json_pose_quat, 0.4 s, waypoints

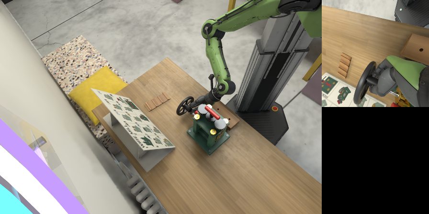R 257 -548 83, 29 -93 -22, -23 16 -96, 22, tips 16 28 124, 21 64 126, 4 65 125, -12 57 122. Base. Camera 811 -581 1071, -50 -10 -86, -1 99 -11
{"arm": {"position": [0.257, -0.548, 0.083], "rotation": [0.040, -0.187, 0.759, -0.622], "gripper": 0.022, "thumb": [0.016, 0.028, 0.124], "index": [0.021, 0.064, 0.126], "middle": [0.004, 0.065, 0.125], "ring": [-0.012, 0.057, 0.122]}, "base": [0.000, 0.000, 0.000]}

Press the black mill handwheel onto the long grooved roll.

{"arm": {"position": [0.268, -0.544, 0.084], "rotation": [0.020, -0.184, 0.764, -0.618], "gripper": 0.007, "thumb": [0.016, 0.047, 0.118], "index": [0.020, 0.050, 0.121], "middle": [0.005, 0.057, 0.123]}}
